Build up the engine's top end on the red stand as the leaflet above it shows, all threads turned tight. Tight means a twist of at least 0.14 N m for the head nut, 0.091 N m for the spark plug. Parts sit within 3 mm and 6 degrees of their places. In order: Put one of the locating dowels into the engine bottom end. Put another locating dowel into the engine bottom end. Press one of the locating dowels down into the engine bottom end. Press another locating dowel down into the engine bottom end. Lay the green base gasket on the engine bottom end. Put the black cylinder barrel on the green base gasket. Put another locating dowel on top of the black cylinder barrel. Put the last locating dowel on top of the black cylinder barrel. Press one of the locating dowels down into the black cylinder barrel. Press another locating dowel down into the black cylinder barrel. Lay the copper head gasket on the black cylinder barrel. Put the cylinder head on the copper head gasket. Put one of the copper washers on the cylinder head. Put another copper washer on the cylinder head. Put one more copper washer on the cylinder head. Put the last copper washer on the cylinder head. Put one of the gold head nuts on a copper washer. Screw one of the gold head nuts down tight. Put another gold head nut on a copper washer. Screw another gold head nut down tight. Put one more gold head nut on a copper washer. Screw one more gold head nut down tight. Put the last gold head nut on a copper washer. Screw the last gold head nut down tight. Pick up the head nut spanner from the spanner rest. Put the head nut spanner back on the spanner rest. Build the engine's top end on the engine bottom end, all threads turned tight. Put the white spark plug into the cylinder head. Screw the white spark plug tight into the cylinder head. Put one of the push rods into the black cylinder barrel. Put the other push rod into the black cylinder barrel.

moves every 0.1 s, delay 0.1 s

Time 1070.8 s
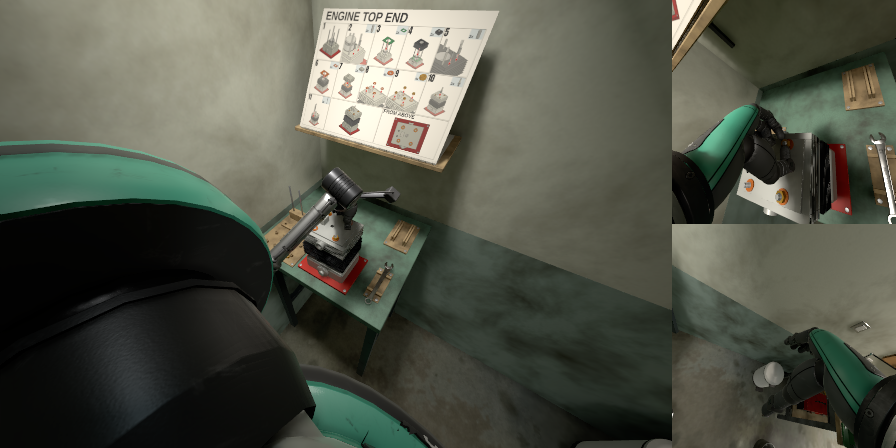C545 R644537223501600500568499573096t515488623i521606624m504606625r487607622l472604602e601550154 L507614363499600500494500400003t518467606i518441608m507456574r490459566l479461559e443602293 E543545

Lt500502500i500501499
Lt500498499i500502498m500500499r500500499l500500499
Lt501495498i501504497m500500497r500500497l500500497
Ll501500497
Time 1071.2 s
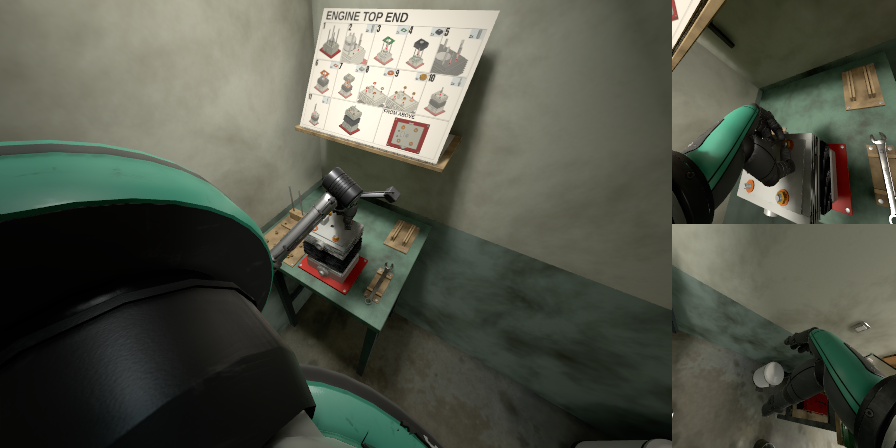C545 R644537223501600500568499573096t515488623i521606624m504606625r487607622l472604602e601550154 L507614363499600500494500400003t518467606i518442607m507456573r490459565l479461559e443602293 E543545

Lt500496499i501505498m500500497r500500497
L500500500500506500500i501506498m500500497r500500497l501499498
L500500501500516500500t500496498i501506497m500500497l501500498
L500501501500531500500m500500497r500500497l500500498
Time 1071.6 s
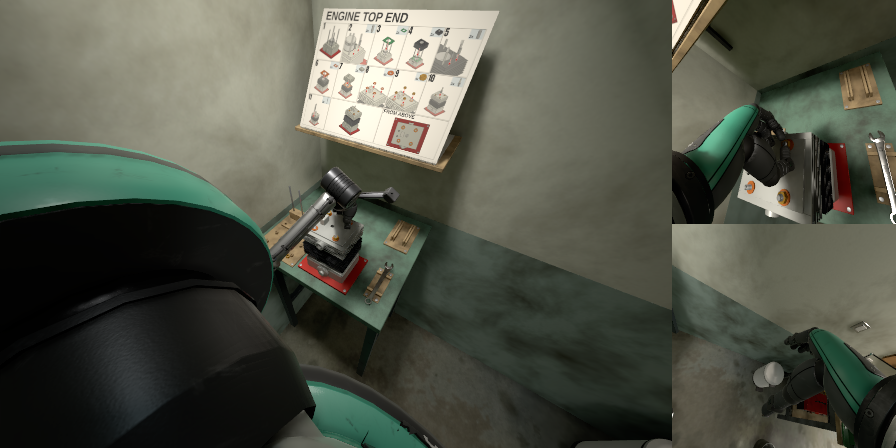C545 R644537223501600500568499573096t515488623i521606624m504606625r487607622l472604602e601550154 L507614363499600500488500401002t517466606i518442608m507456569r490459561l479460555e443601293 E543545

L500501501499545500500t501495498i501506497m500500497l500500498
L500501501499553500500m500500497r500499497l500500498
L500501501500556500500m500500497l500499498
L501501501500557499500m500500497e482478523
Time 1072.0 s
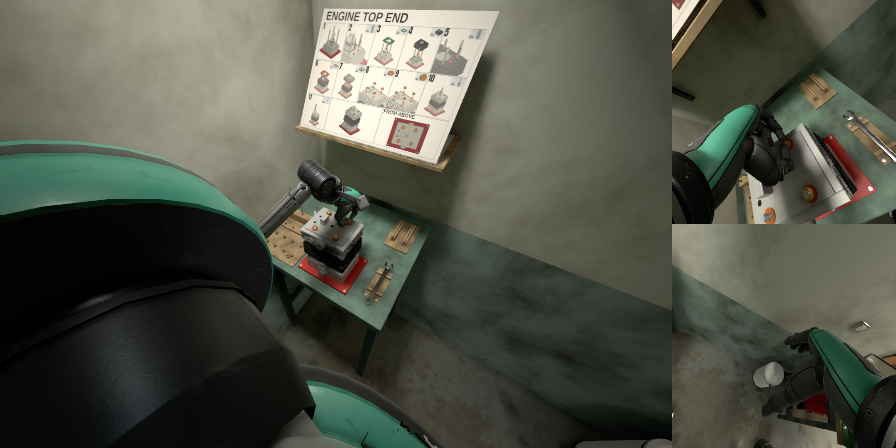C545 R644536223501600500568499573096t515488623i521606624m504606625r487607622l472604602e601550154 L507614363498600499432498427002t517466606i518442608m507456565r490459558l479460553e431596296 E543545

L501501501500557499500m500499498r499499498l500499499
L501501500500557499500e503480532
L501501500500557499500
L501501500499551500500r500499499l500499499
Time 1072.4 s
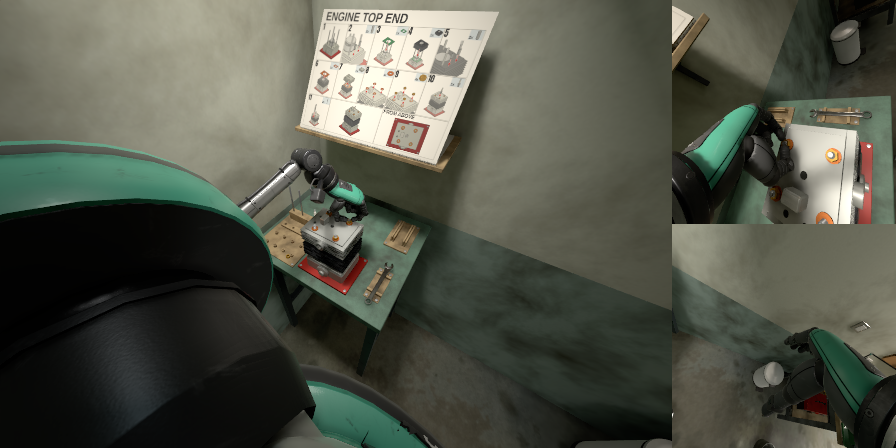C545 R644537223501600500568499573096t515488623i521606624m504606625r487607622l472604602e601550154 L508614363499600500400499499002t517466606i518442608m507455563r490458556l478459551e427587307 E543545

L500501500499541500500
L500501500500527500500
hold
L499501500500503500500
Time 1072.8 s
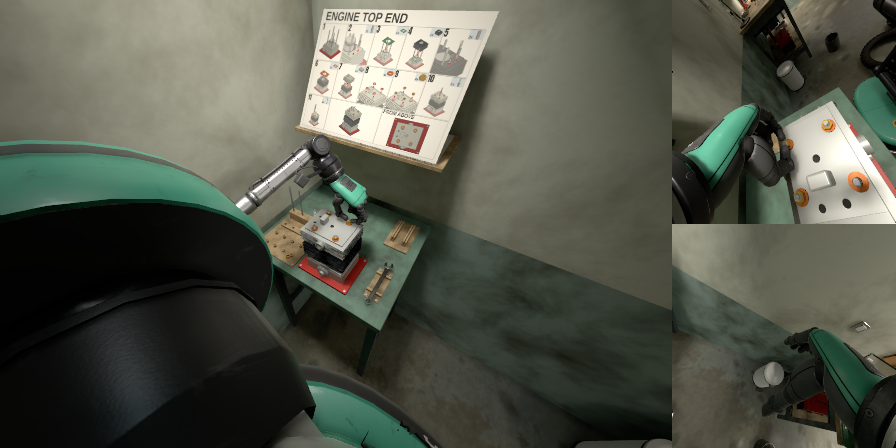C545 R644537223501600500568499573096t515488623i521606624m504606625r487607622l472604602e601550154 L508614363499600500412499548002t518466606i518442608m507455563r490457556l478458551e433582318 E543545

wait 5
Lt500498499i500504498
Lt501500500i500501500
Lt500501500i500499500
Lt500502500i500498500
Lt500503501i500497500
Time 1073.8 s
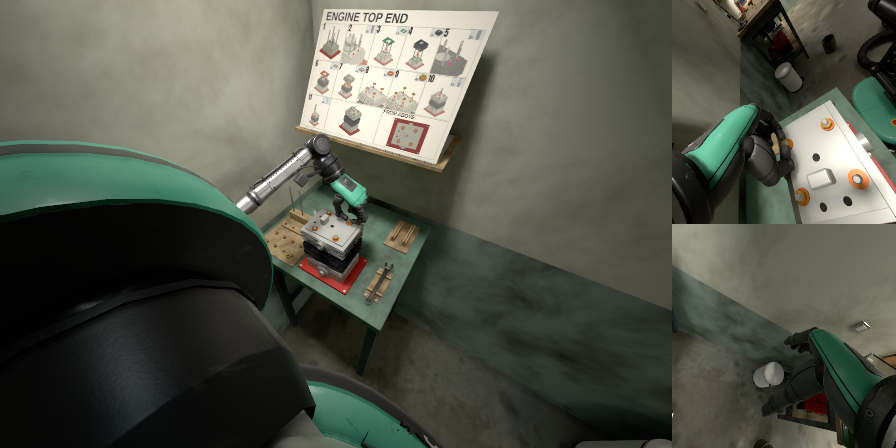C545 R644537223501600500568499573096t515488623i521606624m504606625r487607622l472604602e601550154 L508614363499600500412500548003t518467606i518441608m507455563r490457556l478458551e434581319 E543545

Lt500504500i500497500
Li499496500
Li499496500m500501502r500501502l500501501
L500499500m500501506r500501504l500501504
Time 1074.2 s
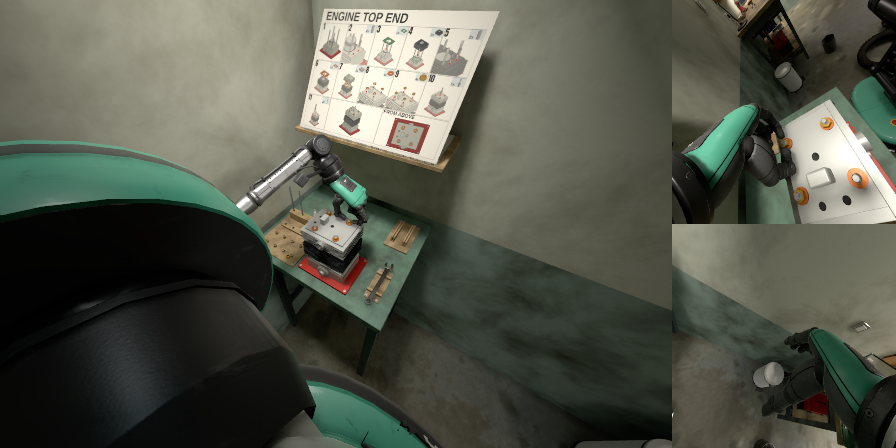C545 R644537223501600500568499573096t515488623i521606624m504606625r487607622l472604602e601550154 L508614363499600500412500548010t518471606i518437608m507455563r490457556l478458551e434581318 E543545

Li500499500r500502507l501502506
L500499500500494500500m499500506r500501506l500500504
L499500501500484500500m499500506l500500502
L499500501500469500500r500500502l500500502e485510480
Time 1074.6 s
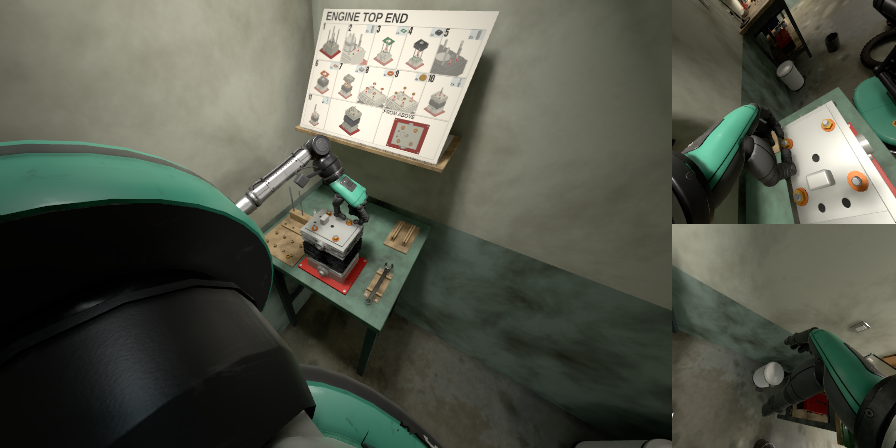C545 R644537223501600500568499573096t515488623i521606624m504606625r487607622l472604602e601550154 L508614363499600500410499543010t518471606i518435608m506456570r490460563l478460556e433582318 E543545

L499500500500455500500m500500502r500500502
L498500499500447500500m500500501r500500502
L498500499500444500500r500500502l501500501e488518466
L499499499500443500500m500500501
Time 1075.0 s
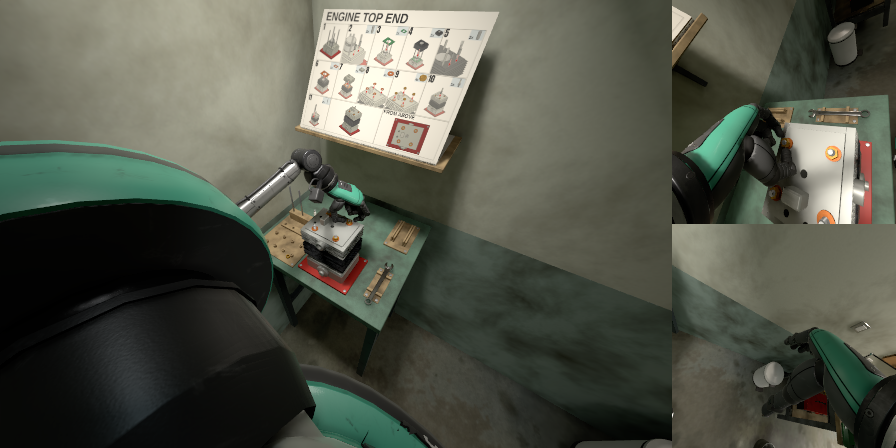C545 R644537223501600500568499573096t515488623i521606624m504606625r487607622l472604602e601550154 L507615363499600499402499481010t518471606i518435608m506456573r490460565l478460558e426586308 E543545

L499500499500443500500
L499499500501443500500l500501501e520523478
L500500499501443501500
L500499499500449501500
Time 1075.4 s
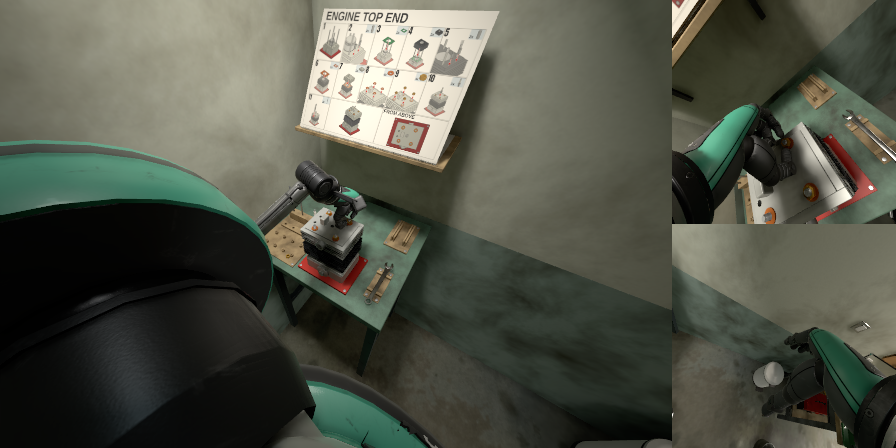C545 R644536223501600500568499573096t515488623i521606624m504606625r487607622l472604602e601550154 L506614363500600499446499416010t518471606i518435608m506456574r490460566l479461559e429594297 E543545

L501499499500460501500
L501500499500474501500t500495501i501506500
L501500499500488501500
L500500499t500496500i501506499
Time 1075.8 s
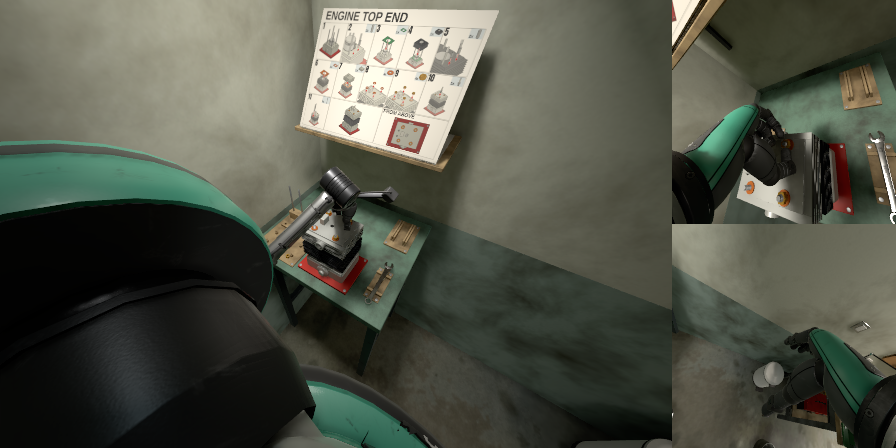C545 R644536223501600500568499573096t515488623i521606624m504606625r487607622l472604602e601550154 L506614363500600499493499400006t518469607i518438608m506456574r490460566l478461559e441600294 E543545

Lt500503500i500506500
Li500505500
L500500500500500500500t500500499i500501499
Lt500496498i501503497m500500498r500500498l501500498
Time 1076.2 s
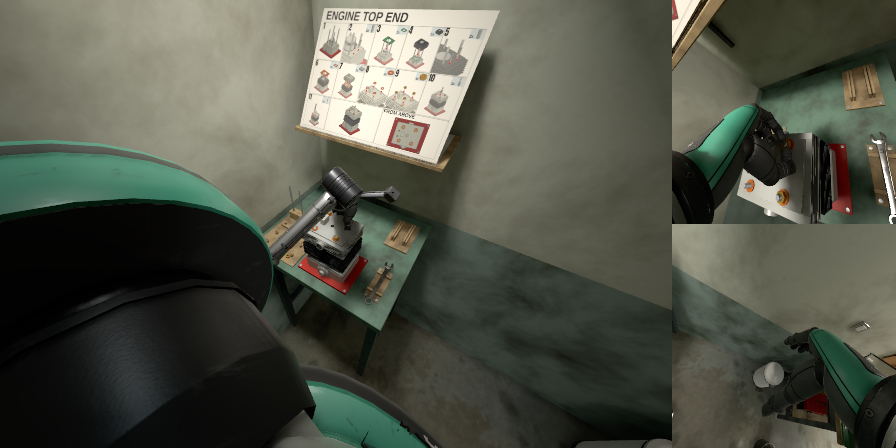C545 R644536223501600500568499573096t515488623i521606624m504606625r487607622l472604602e601550154 L506614363499600499494499400005t518470607i518443609m506456574r490460566l478461559e442601294 E543545

Lt500494497i501505496m500500497r500500497
Lm500500497r500500497l501499497
Lt500495498i501507497m500500497r500500497
L500500500500506500500t500496499i501506498m500500497r500500497l501500498
